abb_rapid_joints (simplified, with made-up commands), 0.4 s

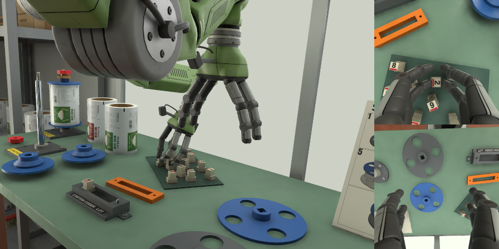R joints -14 -52 92 76 111 158 35, 367 -127 213, 0 0 -100, 0 100 0, 126, tips 18 -74 147, 18 74 147, -18 74 147, -18 -74 147. L joints -9 44 -4 43 122 137 22, 531 157 44, -39 17 -91, 41 91 -1, 12, tips 18 14 147, 18 -14 146, -18 -16 147, -18 16 147. Torso joints 784. Base. Camera -105 -446 335, 75 63 -21, 65 -76 5
T_ROB_R: MoveAbsJ [-13.9,-51.7,92.0,76.2,111.0,158.3,34.9], v10, fine, tool0;
T_ROB_R: g_MoveTo 126.1;
T_ROB_R: Set_thumb [18.4,-73.9,146.7];
T_ROB_R: Set_index [18.4,73.7,146.7];
T_ROB_R: Set_middle [-18.4,73.7,146.7];
T_ROB_R: Set_ring [-18.4,-73.7,146.7];
T_ROB_L: MoveAbsJ [-8.5,44.3,-4.0,42.8,122.0,136.7,22.2], v10, fine, tool0;
T_ROB_L: g_MoveTo 11.8;
T_ROB_L: Set_thumb [18.4,14.1,146.5];
T_ROB_L: Set_index [18.4,-13.6,146.3];
T_ROB_L: Set_middle [-18.4,-16.1,146.6];
T_ROB_L: Set_ring [-18.4,15.7,147.1];
Set_torso [784.4];
Set_base [0.0,0.0,0.0];

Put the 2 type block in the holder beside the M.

T_ROB_R: MoveAbsJ [-13.9,-51.8,92.0,76.3,111.0,158.3,34.9], v10, fine, tool0;
T_ROB_R: Set_ring [-18.4,-73.6,146.7];
T_ROB_L: MoveAbsJ [-9.0,37.3,5.4,47.7,108.8,152.2,8.3], v100, fine, tool0;
T_ROB_L: g_MoveTo 12.7;
T_ROB_L: Set_thumb [18.4,14.3,146.9];
T_ROB_L: Set_index [18.4,-14.4,146.5];
T_ROB_L: Set_middle [-18.4,-13.4,146.6];
T_ROB_L: Set_ring [-18.4,12.2,146.1];
Set_base [0.0,0.1,0.0];
